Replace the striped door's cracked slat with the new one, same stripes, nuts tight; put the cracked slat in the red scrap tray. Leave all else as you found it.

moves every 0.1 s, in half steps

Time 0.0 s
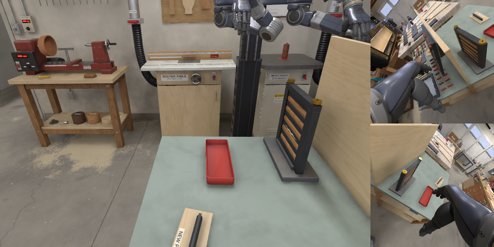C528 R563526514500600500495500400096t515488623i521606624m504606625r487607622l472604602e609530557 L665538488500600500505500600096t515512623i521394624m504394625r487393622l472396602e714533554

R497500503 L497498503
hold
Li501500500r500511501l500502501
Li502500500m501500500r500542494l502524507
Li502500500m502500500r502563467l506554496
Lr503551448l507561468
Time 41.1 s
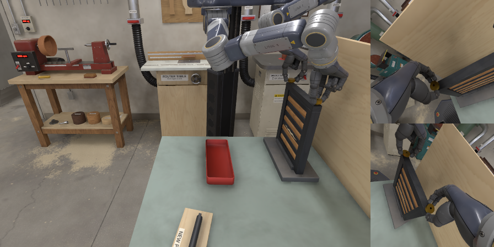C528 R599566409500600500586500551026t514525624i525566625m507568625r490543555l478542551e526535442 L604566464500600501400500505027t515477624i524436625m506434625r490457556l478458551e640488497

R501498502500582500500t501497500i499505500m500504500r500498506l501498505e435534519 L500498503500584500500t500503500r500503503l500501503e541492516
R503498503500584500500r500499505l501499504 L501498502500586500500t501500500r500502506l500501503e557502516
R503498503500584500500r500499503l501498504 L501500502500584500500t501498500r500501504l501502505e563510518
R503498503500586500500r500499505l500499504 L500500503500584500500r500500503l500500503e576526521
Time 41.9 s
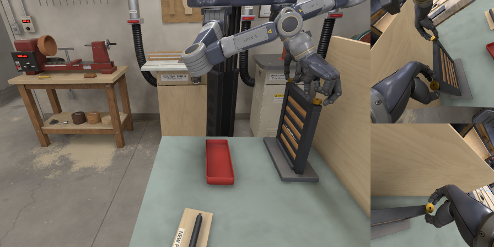C528 R599566409500600500573500432033t515523624i524571626m507571626r490540566l479539559e508541447 L603566464501600501478499598032t515477624i524430625m506430625r490460564l478460558e668493509

R501498502500586500500 L500498503498584501500r500500502l501500501e575518561
R501498502500586500500 L501500504498586501500r500500502
R501498502500584500500 L501500504500582500500l500501501
R501498502500578500500 L500500503501576502500e538520541
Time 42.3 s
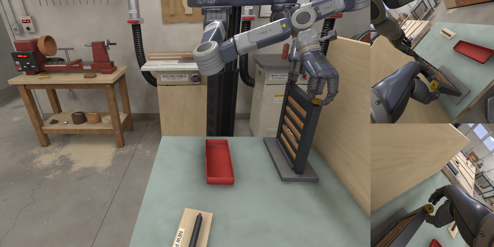C528 R599566409500600500519500402033t515523624i524571626m507571626r490540566l479539560e518540444 L603566464501600500539499592032t515477624i524430625m506430625r490460566l479461559e682497521

R498500501500570500500 L498500501501570502500
R500500503500558500500 L500498500498558501500
R500500503501544502500 L498498501498544501500
R498498504501524502500 L498500504500524500500
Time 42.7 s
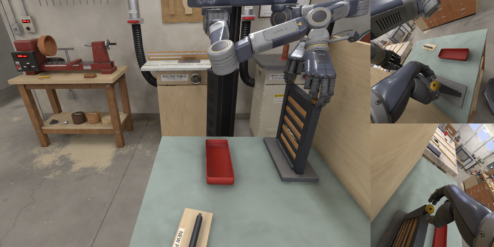C528 R599566409500600500480500402033t515523624i524571626m507571626r490540566l479539560e529539443 L603566464500600500571500570032t515477624i524430625m506430625r490460566l479461560e686504525

L498500504e497502497
hold
hold
hold
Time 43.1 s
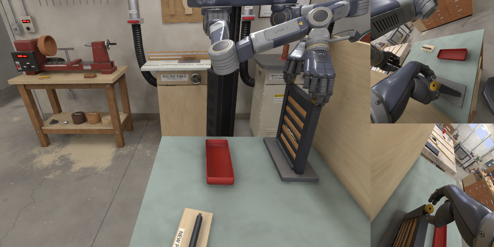C528 R599566409500600500479500402033t515523624i524571626m507571626r490540566l479539560e530539443 L603566464500600500572500569032t515477624i524430625m506430625r490460566l479461560e686504525

Rt500501500i500498499m499498499 L501500502i500501500m500501500
R500500500t500505500i500494499m499494499 Lt500496500i500505500m500505500
Ri500494500m500494500
Rt500504500 Lt500496500i500505500m500505500
